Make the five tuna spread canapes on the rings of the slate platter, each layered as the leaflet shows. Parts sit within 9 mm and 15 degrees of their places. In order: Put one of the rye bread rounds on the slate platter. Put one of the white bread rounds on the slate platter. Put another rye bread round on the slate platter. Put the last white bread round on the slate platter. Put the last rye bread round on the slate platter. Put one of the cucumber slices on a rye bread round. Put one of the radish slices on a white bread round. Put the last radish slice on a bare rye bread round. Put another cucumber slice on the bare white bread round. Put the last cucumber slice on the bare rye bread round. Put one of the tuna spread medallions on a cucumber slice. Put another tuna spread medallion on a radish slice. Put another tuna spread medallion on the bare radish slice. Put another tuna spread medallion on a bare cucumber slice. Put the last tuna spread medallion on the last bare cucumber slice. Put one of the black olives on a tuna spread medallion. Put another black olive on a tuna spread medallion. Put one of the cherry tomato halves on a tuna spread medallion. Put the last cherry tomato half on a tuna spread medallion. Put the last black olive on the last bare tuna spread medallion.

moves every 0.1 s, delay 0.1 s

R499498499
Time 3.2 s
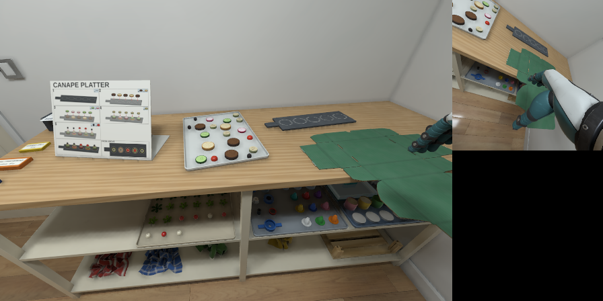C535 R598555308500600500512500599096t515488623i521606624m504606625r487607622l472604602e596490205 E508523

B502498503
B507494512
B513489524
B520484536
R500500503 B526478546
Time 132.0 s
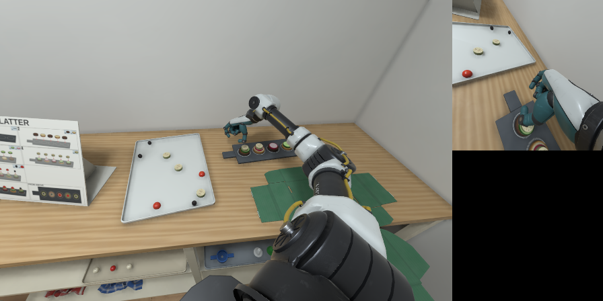C542 R510626402486597481419500559028t516517608i516576609m506544574r490540566l479539559e572588326 E454540

R455499463505497496500t500502499i500499499m501500500r500500501l500500501
R461498458505497496500
R467498453505497497500m500500501r500500501l500500501
R474499448505498497500i500501501
R480500445505498497500
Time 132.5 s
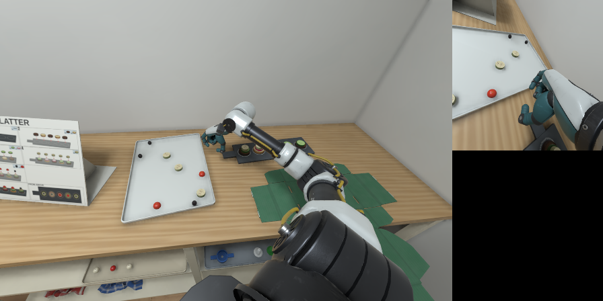C542 R492626384493599489417500556024t516520606i516574607m507544574r490540567l479539560e572596322 E454540

R485502444504497497500
R489506444504497497500
R493512446504498497500
R496518449503498498500
R498521460502499498500
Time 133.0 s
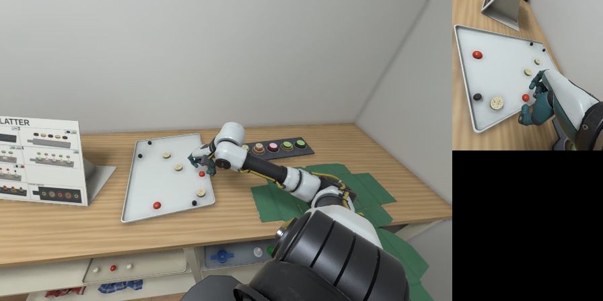C542 R485630353498600499415499552025t516520606i516575608m506544574r490540567l479539560e577607309 E454540

R499522475
R499517487500499499500
hold
R499501499
hold
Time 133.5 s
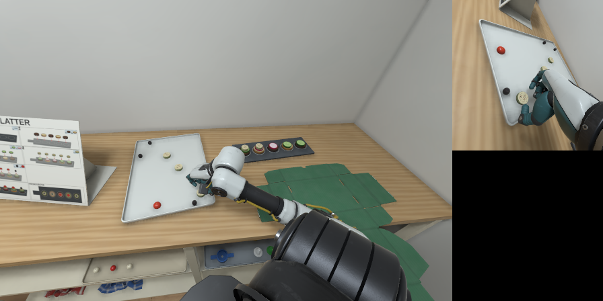C542 R485638344500600500414500551025t516520606i516575608m506544574r490540567l479539560e574618299 E454540

R499499499
R498502500500501500500
R496510503500503500500
R496516503500503500500
R497517501
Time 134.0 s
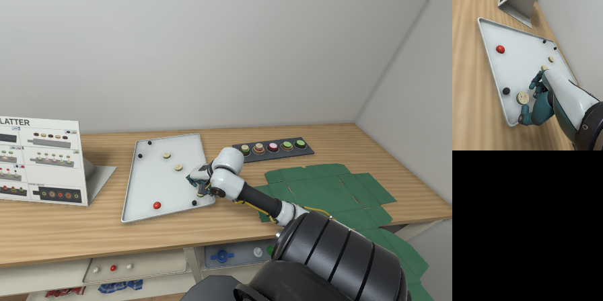C542 R485640345500600500415500553025t516520606i516575608m506544574r490540567l479539560e571621297 E454540

R498515500501501500500
R499512499
R499507499
Rt501500500
hold
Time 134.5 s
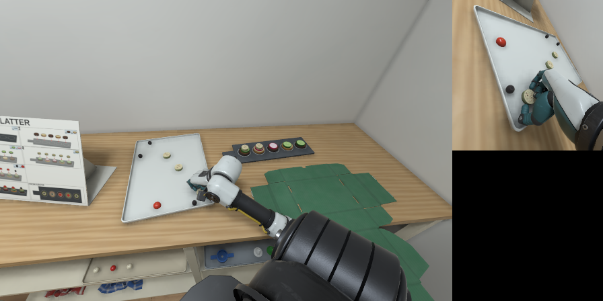C542 R484648346499600500416499554025t516520606i517574607m506544574r490540567l479539560e567626290 E454540

hold
Rt500504500i500495500
R500499499
R500500499
Ri500496500
Rt500503500i500496500
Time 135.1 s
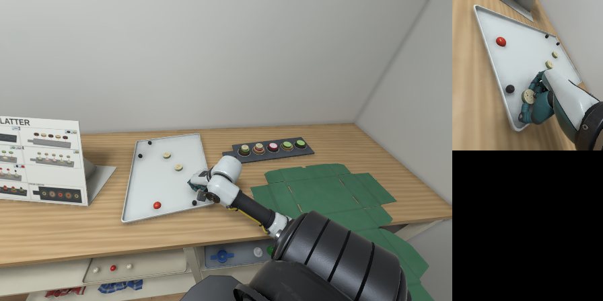C542 R484648346499600500416499554019t517523606i517570607m506544574r490540567l479539560e567626290 E454540

Rt500499500i500499500r500500499
Rt500502499i500498499m500500498r500500498l500500498
R499498499t501504499i501496499m500500497r500500497l501500497
R499490500m500500497r500500497
R499479503t501505499i501495499m500500497r500500497l501501497
R502469516500499500500t500505499i501494499m500500497r500500497
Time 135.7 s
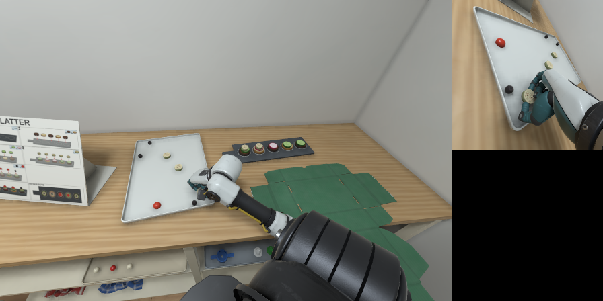C542 R484644346500600500416499554017t517524606i518568607m506544571r490540563l479540557e568624293 E454540

R505466530m500500497r500500497l500500498
R508471543500499500500m500500497r500500497l500500498
R511478550500499500500
R515485552500498500500t500505498i500494498m500500497r500501497l500501498
R519490552
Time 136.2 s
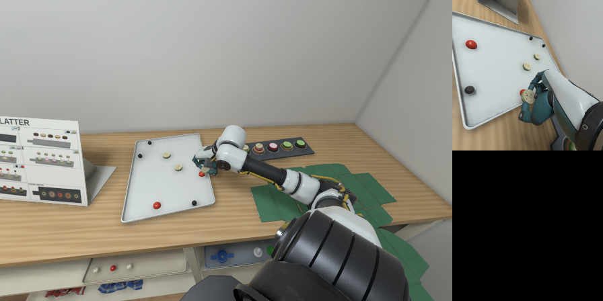C542 R488632365500600500415500552017t517524607i518568608m506544567r491540559l479540554e577603313 E454540

R523495551500498500500m500500497l500501498
R527497550r499501498l500501498
R531498546501498500500
R536499543501498500500m500501498r499501499
R541499538501498500500
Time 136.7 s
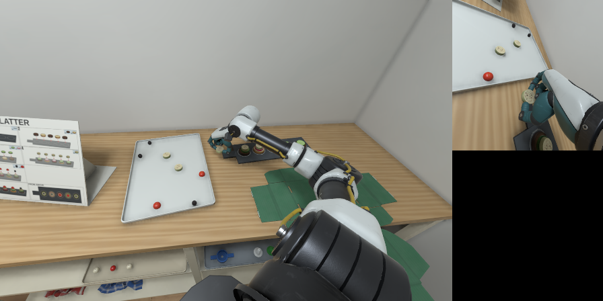C542 R504631394500600500413500549017t517525607i517568608m506544564r490541556l478542551e578589322 E454540

R545498534501498500500r500502500
R548497528501498500500
R550498523500498500500
R553498518500498500500
R555498514500498500500
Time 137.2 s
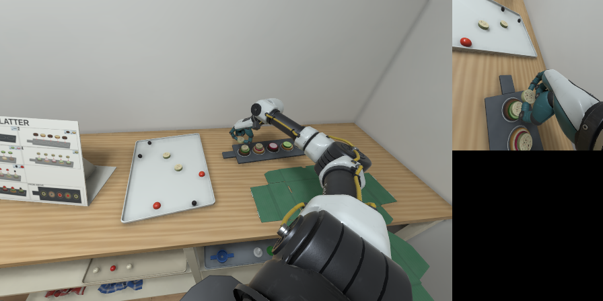C542 R530631409499600500411500545017t517525607i517568608m506545562r490543556l478542551e580579325 E454540

R556498509501498499500
R557500505
R556503501500498499500
R552508498
R538514496
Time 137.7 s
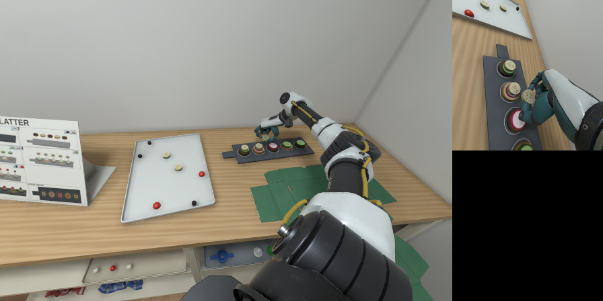C542 R556632414500600500410500543017t517525607i517568608m506545562r490543556l478542551e581573326 E454540

R523518496500499499500
R509516496
R501511496
R499505496
hold
